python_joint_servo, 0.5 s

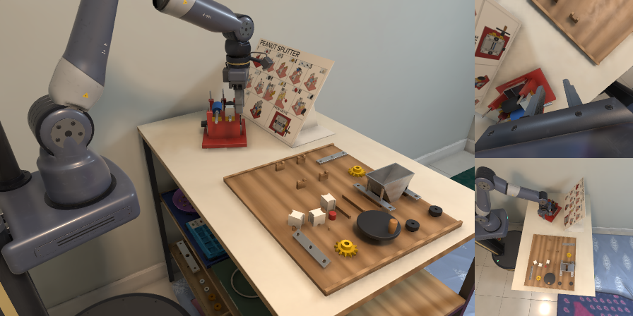R joints 4 37 79 0 64 43, 544 -29 1016, 0 0 -100, -72 -69 0, 38. Torso joints 550. Base. Camera -93 -790 1423, 54 67 -51, 76 -65 -3
arm.servo_j([0.062, 0.645, 1.381, 0.002, 1.112, 0.747])
arm.gripper.move(0.038)
torso.move(0.550)
base.move(0.000, 0.000, 0.000)

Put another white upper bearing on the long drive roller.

arm.servo_j([0.347, 0.628, 1.491, -0.003, 1.016, 0.633])
